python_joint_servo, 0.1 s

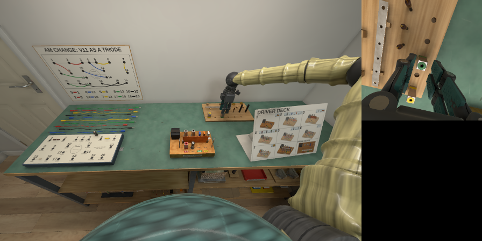R joints 123 53 35 94 -71 -63 -53, 761 -459 92, -1 0 -100, -99 17 1, 33. Torso joints 650. Base. Camera 130 -16 681, 69 -13 -71, -19 -98 0
arm.servo_j([2.145, 0.928, 0.619, 1.647, -1.238, -1.107, -0.923])
arm.gripper.move(0.033)
torso.move(0.650)
base.move(0.000, 0.000, 0.000)

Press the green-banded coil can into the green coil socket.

arm.servo_j([2.144, 0.928, 0.617, 1.648, -1.242, -1.103, -0.920])
